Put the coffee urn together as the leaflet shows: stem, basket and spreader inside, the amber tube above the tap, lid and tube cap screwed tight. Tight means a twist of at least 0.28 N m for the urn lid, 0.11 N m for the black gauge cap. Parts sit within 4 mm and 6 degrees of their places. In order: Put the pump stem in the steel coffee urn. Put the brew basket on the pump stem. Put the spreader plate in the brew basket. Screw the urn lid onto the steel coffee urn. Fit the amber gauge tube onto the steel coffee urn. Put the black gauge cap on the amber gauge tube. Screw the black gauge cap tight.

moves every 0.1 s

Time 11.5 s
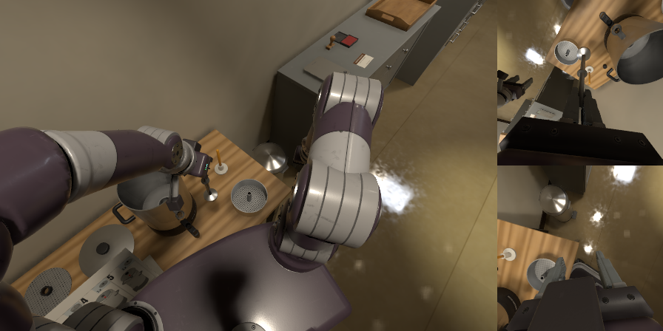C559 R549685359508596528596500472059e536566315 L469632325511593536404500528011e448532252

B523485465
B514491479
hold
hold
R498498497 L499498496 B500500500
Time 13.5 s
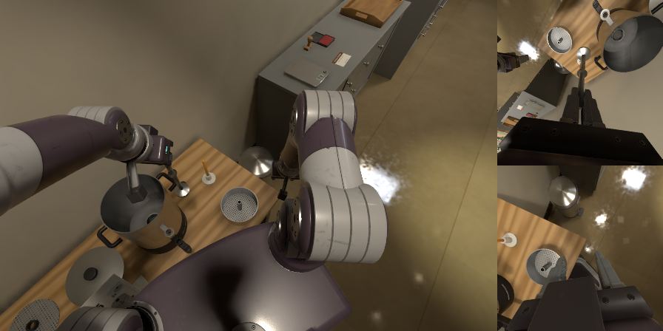C559 R529690352501595530600500496056e526569315 L449619324504593537400501508011e443530243

R457517482499482501500 L445509495500482501500e496500502
R460516483499482501500e476512514 L449518495500483501500e497501504
R462516484500482501500 L454528495500484501500e492505518
R463518484500482501497 L459536495499486501500e489506526
R463521486500483501500e472521506 L466541495500489501500e486508531
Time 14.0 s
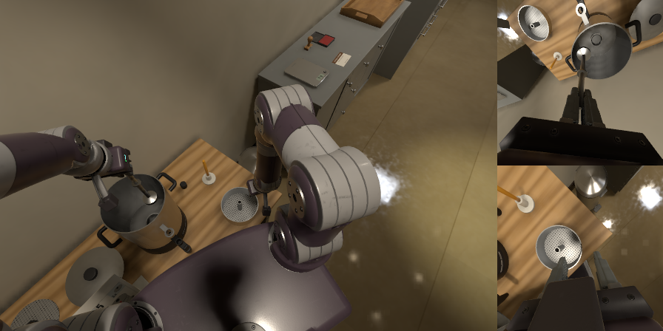C559 R508700343493596528596498529051e512576321 L422628322493593536403502476011e439532250

R463524487500483501500e470524508 L473545496500491501500e484512534
R467528491500485502500e473529506 L480549496500493501500e482517538
R473531495501488502500 L484551497501495501500e481521540
R483526498501493502500 L489551497501497501500
R492519500500497501500 L494549497501498500500
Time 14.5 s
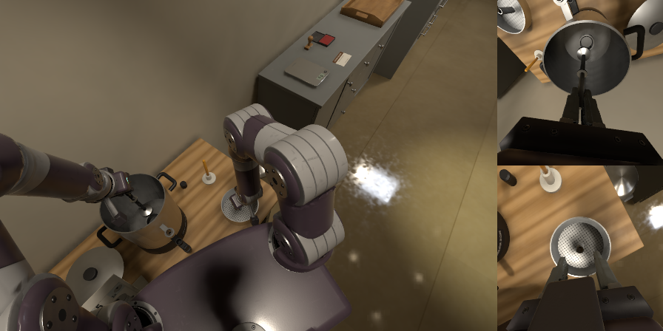C559 R491715338486596525585499553051e499591324 L410657321486593535407500463011e430541271

R497510501 L498542497
R499503500 L499532498
R500500500 L500521498
L501513498
L501506499
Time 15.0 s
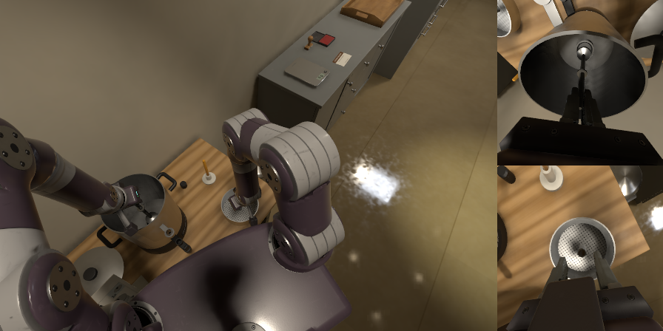C559 R490718339485596525584499554051e498594325 L409673320486592536407501462011e424553283

L501502499
hold
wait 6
L501500499
R501500499 L502500499
hold
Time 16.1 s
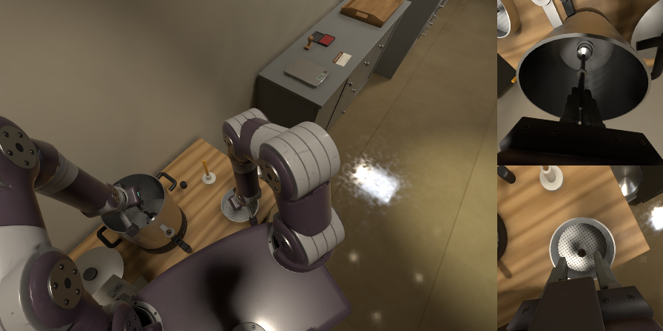C559 R490718339485596525584499554051e498594325 L409674320486592535407501462011e424554283

hold
hold
R500502500 L500502499
R500506501 L499505500499499500500
R500512503500501501500 L499509501
R499517505 L499510500499500500500
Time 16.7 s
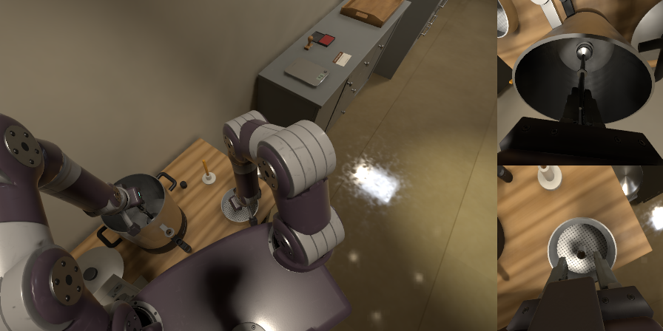C559 R490722340484596525584500554051e498598326 L409677321486593534408500461011e423556285

R499519505 L500511500
R499518504500501500500 L500510499
R500513503 L501507499
R500507501 L501503499
R500503500 L501501499
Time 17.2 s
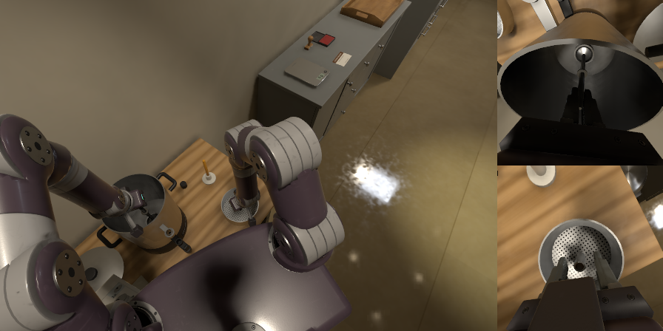C559 R489731342485596525585500553051e498606328 L409681321486593534408500462011e422560288

R500500500
hold
L500501499
hold
R500499499500501500460
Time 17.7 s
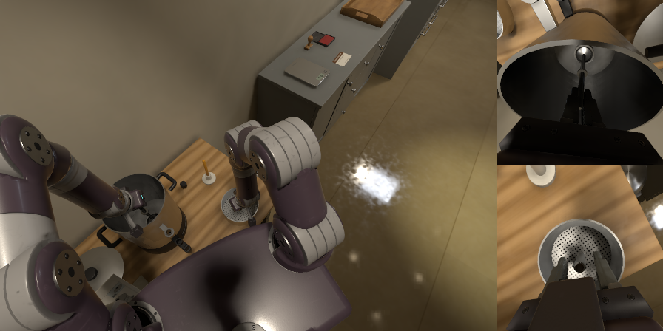C559 R489731342484596525585500553051e498606328 L409681321486593534408500462011e422560288

R500499499500501500460
R500499499500500500473
hold
hold
hold
L501501499500500500516
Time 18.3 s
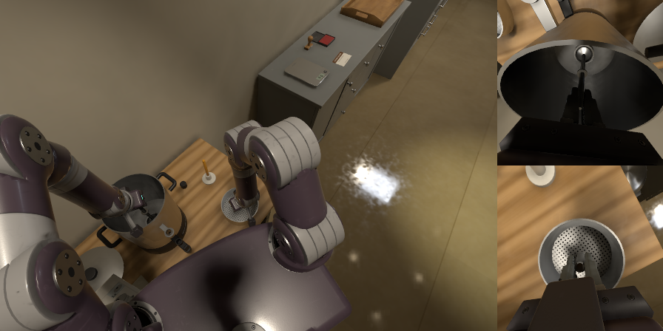C559 R489731342485596525585500552020e498606328 L409681321486593534408500462011e422560288

hold
hold
hold
R501496500 L500496498
R501491499 L500490498
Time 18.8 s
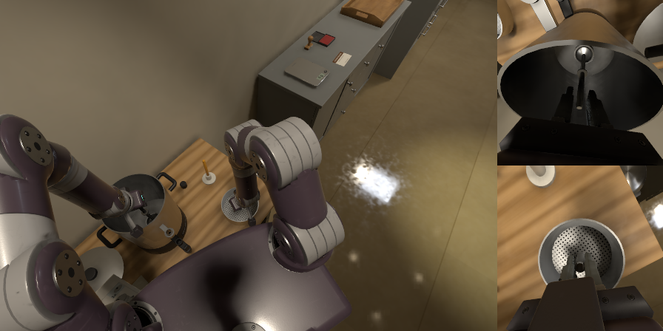C559 R489730342485596525585500552020e498606328 L409681320486593534408500462027e422559288

R499480499 L501483499
R497468498500499500500 L501477499
R494458498500497500500 L497476495500499500500
R490452497501496500500 L492478489500497500500
R486450497501495500500 L483480480499493500500
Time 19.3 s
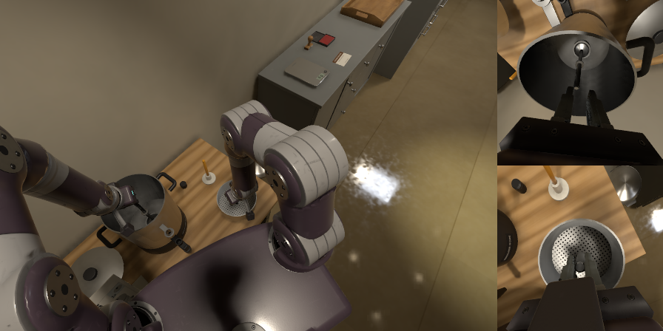C559 R486709341484595525583500556020e498588323 L406669317485593533409500458027e424550280

R482450496500494500500 L472479473499488500500
R479450495499493500500 L463481470499485499506
R477451495500492501500 L456486470499483499500
R475453495500491501500 L452493472499483500504
R474453494500491500500e499462482 L449499473499483500500e488501492
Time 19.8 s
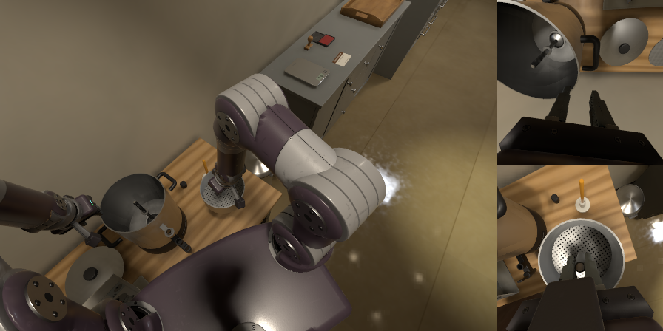C559 R474683339480595522574500567020e500564311 L385662303478594526425501434038e417544268

R473454494500492500500 L449505474498483499505
R472456493500492500500 L450509475498485499500
R477465494500493500500 L460509478499489499500
R488482496 L478505486500494500500
R497494498e484487512 Le490499501
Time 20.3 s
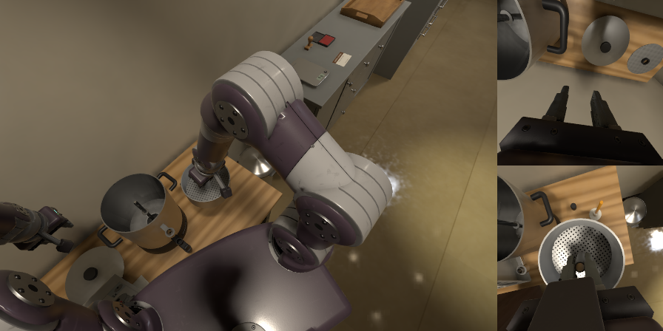C559 R464666337478596520567500575020e502550303 L367666295475595519439500421043e407549265

Re474484522 Le493497502
Re481491516 Le494497503
Re489496509 Le494497503
R500499499e492497506 L500499497500500500505
R496492497500498500500 L494502494500498500500
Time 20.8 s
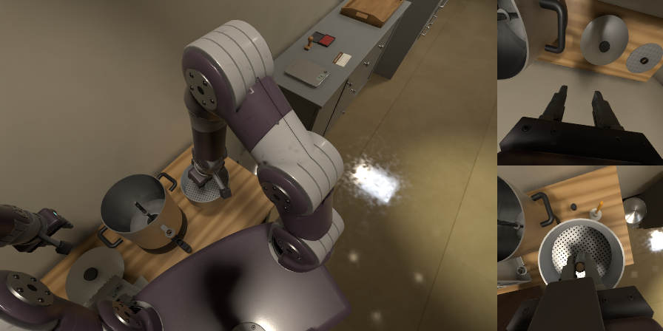C559 R464667336478596520566500575020e493546310 L366667294474595519440500420047e406550264

R491485496500497500500 L486506492500496500500
R487481496500496500500 L481509490500495499500
R485480495500496500500 L480509489500494499500
R481479494500495500500 L478511487500494499505
R471475491500493500500 L470518482500492499500
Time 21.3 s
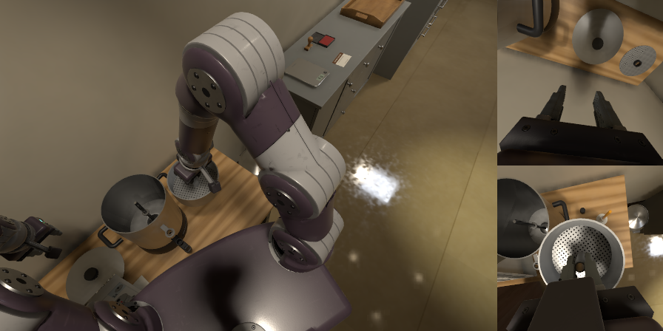C559 R455656334477596517559500580020e495541305 L354674289474595515449500414053e397555264

R468476489501492500500 L469520481500492499500
R481486492 L482511487500495500500
R495495497500498501500 Le482496505
R499498499 L500500497500499501505
R492498497500498500500 L495505494500498500500
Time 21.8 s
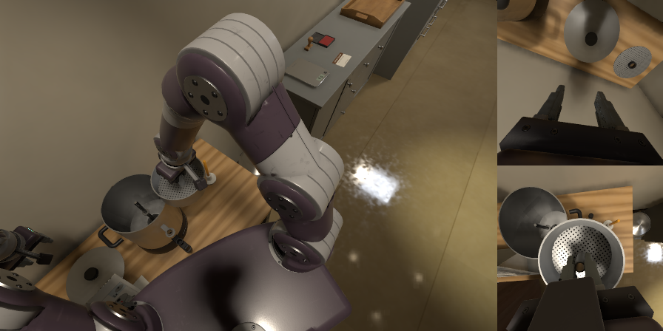C559 R446651331475596516554500584020e495539301 L347679284474596513456500410058e391561262

R484497494500496500500 L489511491499497500500
R479496493500495501500 L485513489499496500500
R480495493500495501500 L485512489499496500500
R477496492500495500500 L485515486500496499505
R465500488500493500500 L479523479500494499500
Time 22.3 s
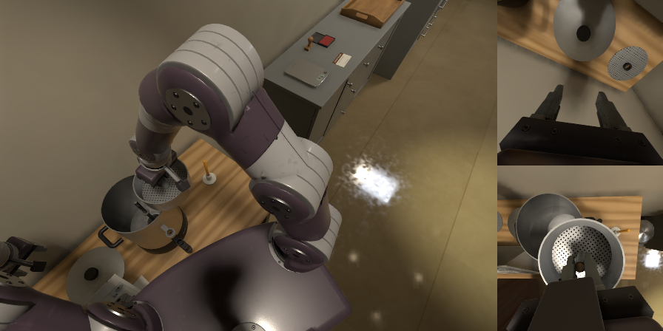C559 R433650327475596514545499589020e490541300 L338688278475596510463500407063e384569260

R455504485500491501500 L474531473500492500500
R451507485500491501500 L474535470500491501500
R455508486500492501500 L476536468500491501500
R465508488500494501500 L480536467501491502500
R477508492500496501500e489510499 L484535465501491503500e480534481
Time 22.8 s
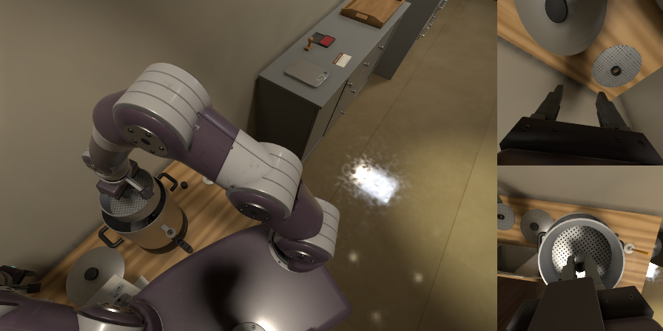C559 R411655320473596510532499595020e475551299 L325708262473596506479501402063e373588252

R490508496e493508500 L487535463500491504500e488536479
R498507498500499501500e496506500 L490535462501491505500e499542476
R501504499e496503501 L493534460501491505500e509544474
R501501500e497501501 L496532460501491505500
Re498502501 L499529464500492504500
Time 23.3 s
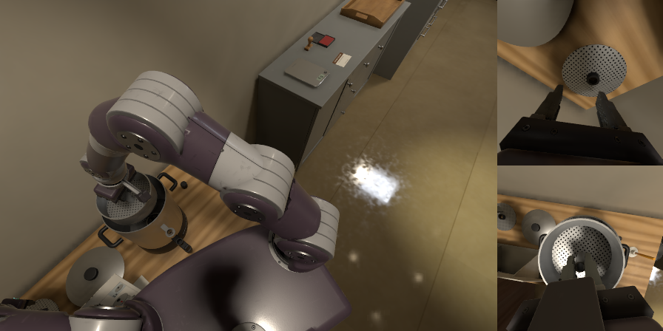C559 R408658320472596510531499595020e472554299 L320728242466594502496501400063e373610240

L501524471500494503500
L501517481500496502500e501520489
R502498500e499500500 L500511490500498501500e497512494
Re498499501 L500505496e496507497
L501501498e497503499
